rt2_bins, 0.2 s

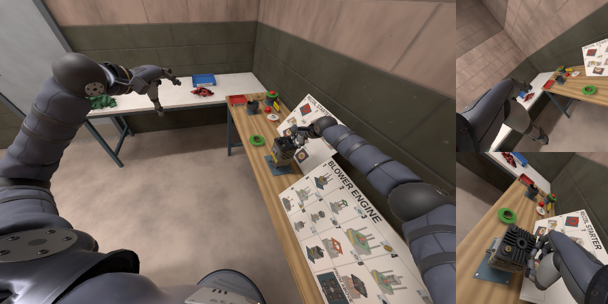R 745 -149 1030, 0 0 -100, 96 28 0, 0, tips 18 35 107, 19 55 108, 7 45 69, -10 42 62, -22 41 56. L 518 330 1326, 47 -4 -88, -88 8 -47, 96, tips 15 13 123, 24 -106 124, 6 -106 126, -10 -40 66, -22 -39 60. Base. Camera 127 22 1556, 66 19 -72, 27 -96 0

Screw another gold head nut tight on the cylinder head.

0 128 128 128 128 128 128 255 128 123 130 127 134 130 128 128 128 128 128 128 128 128 128 128 128 128 128 128 128 0 128 128 128 128 128 128 128 128 128 128 128 128 128 128 128 128 128 128
